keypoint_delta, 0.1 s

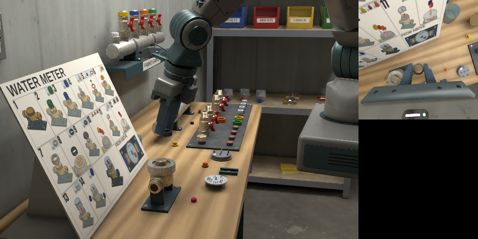R -35 274 912, -26 96 14, 47 -1 88, 29. Camera 401, 0 27 96, 100 1 0

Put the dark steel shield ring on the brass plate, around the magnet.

R498509445502500503497501495
